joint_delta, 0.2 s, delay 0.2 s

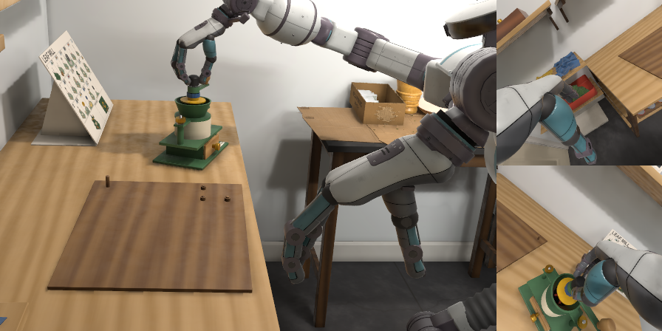R joints 123 73 -67 96 81 -73 13, 782 -496 231, 3 -2 -100, 99 16 2, 22, tips 22 37 153, 33 78 154, 8 80 155. L joints 37 75 43 112 81 -100 12, 546 603 289, 0 0 -100, -100 0 0, 119, tips 21 13 152, 30 -130 154, 6 -130 154. Torso joints 287. Base. Camera 715 1248 665, -5 -93 -37, -100 4 5

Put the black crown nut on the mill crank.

R500500498507479496534502t500499500i500501500m500501500 L500501499500500501501500 B500500500
